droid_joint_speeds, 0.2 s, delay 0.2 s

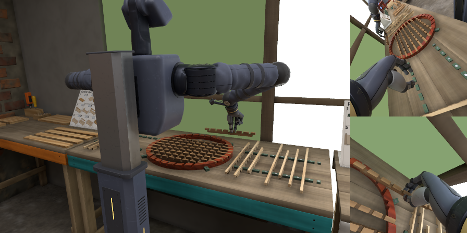R joints 92 40 -116 101 45 -53 83, 592 -170 864, 0 1 -100, 100 0 0, 7, tips 15 35 124, 24 57 126, 6 57 125, -10 40 60, -20 38 54. L joints 79 77 -90 87 126 -74 -89, 450 400 913, 0 0 -100, 0 100 0, 24, tips 14 -27 124, 24 -66 126, 6 -66 125, -9 -40 66, -22 -39 59. Torso joints 690. Base. Camera -693 -573 1269, 83 50 -23, 50 -86 -4

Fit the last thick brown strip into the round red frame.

[-0.13, -0.63, 0.13, -0.07, -0.04, -0.43, 0.41, 1.00, 0.000, 0.000, 0.000, 0.000, 0.000, 0.000, 0.000, 0.000, 0.000, 0.000, 0.000, 0.000, 0.000, 0.000, 0.000, -0.01, 0.00, 0.00, 0.01, 0.00, 0.02, 0.00, 0.75, 0.000, 0.000, 0.000, 0.000, 0.000, 0.000, 0.000, 0.000, 0.000, 0.000, 0.000, 0.000, 0.000, 0.000, 0.000, 0.007, 0.000, 0.000, 0.00]
